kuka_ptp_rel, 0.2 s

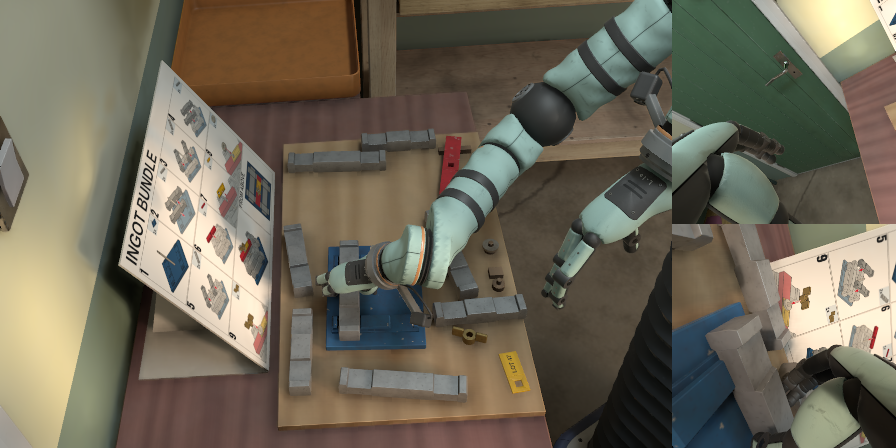R joints 33 27 -28 65 21 -98 79, 530 -384 44, -23 -42 -88, 84 -54 3, 35, tips 13 16 104, 18 63 105, 4 63 105. L joints 120 35 -94 99 105 -85 118, 469 -35 403, 0 0 -100, -100 0 0, 81, tips 13 10 103, 18 -89 104, 3 -90 105. Torso joints 352. Base. Camera 885 228 962, -33 -59 -74, -84 54 -5

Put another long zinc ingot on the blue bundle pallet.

R: PTP_REL {A1 0.12, A2 -0.01, A3 0.06, A4 -0.03, A5 0.07, A6 -0.09, A7 -0.07}
R: GRIP(35.3)
R: SET_thumb({thumb_x 0.0, thumb_y 1.1, thumb_z -0.5})
